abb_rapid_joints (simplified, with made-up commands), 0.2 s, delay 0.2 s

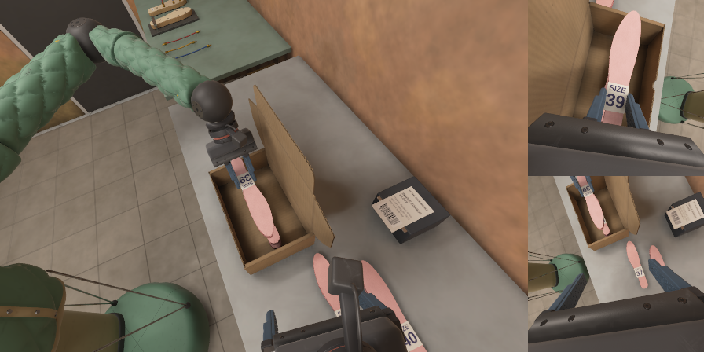R joints 93 43 -76 104 -70 81 -29, 754 -78 283, -2 47 -88, 100 3 -1, 110. L joints 92 67 -93 120 -76 62 -29, 677 251 118, 10 -49 -87, -98 -21 0, 32. Torso joints 560. Base. Camera 731 -96 658, -1 54 -84, 97 -20 -13
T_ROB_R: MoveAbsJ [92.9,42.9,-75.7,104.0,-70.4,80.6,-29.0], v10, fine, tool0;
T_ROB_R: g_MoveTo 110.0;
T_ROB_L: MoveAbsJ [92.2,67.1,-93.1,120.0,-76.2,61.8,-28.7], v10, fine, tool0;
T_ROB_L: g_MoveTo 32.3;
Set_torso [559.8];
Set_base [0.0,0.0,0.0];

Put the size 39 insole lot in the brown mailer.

T_ROB_R: MoveAbsJ [93.1,42.8,-75.6,104.0,-70.2,80.8,-29.0], v10, fine, tool0;
T_ROB_L: MoveAbsJ [93.1,66.4,-94.1,119.7,-76.4,61.2,-28.1], v20, fine, tool0;
T_ROB_L: g_MoveTo 21.7;
Set_torso [556.3];
Set_base [0.1,-0.1,0.0];
